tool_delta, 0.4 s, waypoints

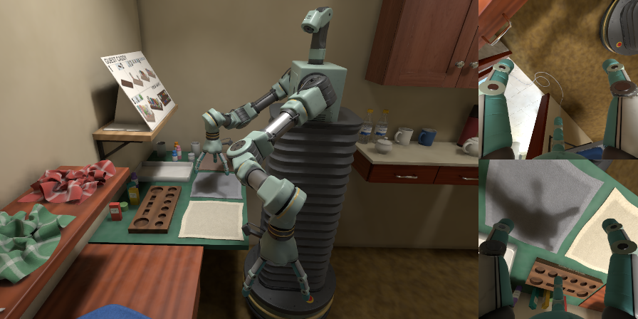R -104 571 1109, 0 100 0, -5 0 -100, 142, tips 0 -82 147, 71 41 147, -71 41 147. L 109 554 475, 0 100 0, 5 0 100, 142, tips 0 82 147, 71 -41 147, -71 -41 147. Base. Camera 1511, 2 43 90, 100 -4 0

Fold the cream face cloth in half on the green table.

R500499500500500500500 L500501500500500500500 B496579525
